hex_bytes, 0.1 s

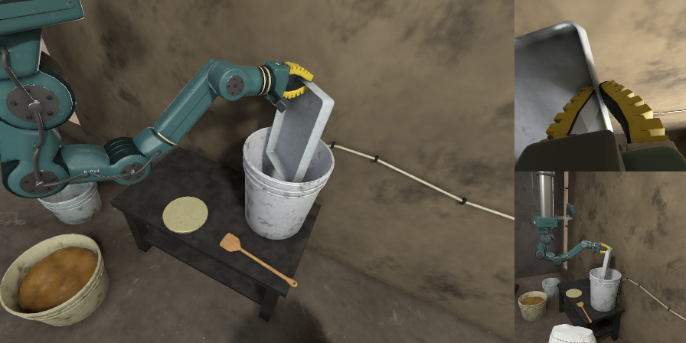R 161 277 655, 86 13 49, 11 -99 7, 0. Base. Camera 829, 7 69 73, 99 -10 0

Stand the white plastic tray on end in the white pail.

7F56D784C82B7FA7FEFFF800800800
